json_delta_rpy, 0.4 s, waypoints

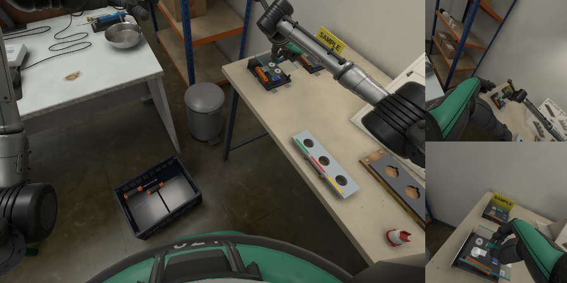R 648 -304 82, 25 4 -97, 26 -96 2, 7, tips 14 36 125, 24 58 126, 6 59 125, -10 43 56, -22 42 51. L 517 42 337, -20 -91 -36, -98 19 7, 96, tips 15 12 123, 21 -106 124, 4 -106 125, -13 -107 122, -28 -104 102. Base. Camera 107 -10 522, 50 -8 -86, -14 -99 1

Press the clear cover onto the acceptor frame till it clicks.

{"right": {"position": {"x": 1.6, "y": -0.3, "z": -4.0}, "rotation": {"roll": -0.7, "pitch": -0.2, "yaw": -1.1}, "grip": 0.00, "thumb": {"thumb_x": 2.6, "thumb_y": 14.2, "thumb_z": -4.3}, "index": {"index_x": -1.2, "index_y": -7.3, "index_z": -2.2}, "middle": {"middle_x": -0.3, "middle_y": -5.6, "middle_z": -2.6}, "ring": {"ring_x": -0.3, "ring_y": -0.5, "ring_z": 0.5}, "little": {"little_x": 0.4, "little_y": 0.0, "little_z": 0.0}}, "left": {"position": {"x": -0.5, "y": -0.2, "z": 0.2}}}
